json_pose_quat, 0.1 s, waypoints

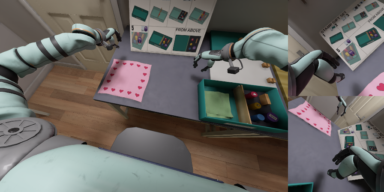R 537 -163 98, 1 2 -100, 53 85 2, 25, tips 12 21 105, 18 59 105, 3 58 106. L 602 276 130, 34 -17 -93, -94 4 -35, 25, tips 13 -20 104, 17 -58 105, 4 -58 105. Base. Head 13 54. Camera 169 17 490, 38 13 -91, 22 -97 -5
{"right": {"position": [0.537, -0.163, 0.098], "rotation": [0.003, 0.273, 0.962, 0.011], "gripper": 0.025, "thumb": [0.012, 0.021, 0.105], "index": [0.018, 0.059, 0.105], "middle": [0.003, 0.058, 0.106]}, "left": {"position": [0.602, 0.276, 0.130], "rotation": [0.068, -0.669, 0.719, -0.178], "gripper": 0.025, "thumb": [0.013, -0.020, 0.104], "index": [0.017, -0.058, 0.105], "middle": [0.004, -0.058, 0.105]}, "base": [0.000, 0.000, 0.000], "head": [0.227, 0.948]}

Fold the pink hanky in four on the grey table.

{"right": {"position": [0.537, -0.163, 0.097], "rotation": [0.002, 0.271, 0.963, 0.010], "gripper": 0.026, "index": [0.018, 0.060, 0.105], "middle": [0.003, 0.058, 0.105]}, "left": {"position": [0.555, 0.327, 0.090], "rotation": [0.018, -0.700, 0.713, -0.028], "gripper": 0.026, "thumb": [0.013, -0.020, 0.105], "index": [0.018, -0.058, 0.106], "middle": [0.004, -0.059, 0.105]}, "base": [0.000, 0.001, 0.000]}
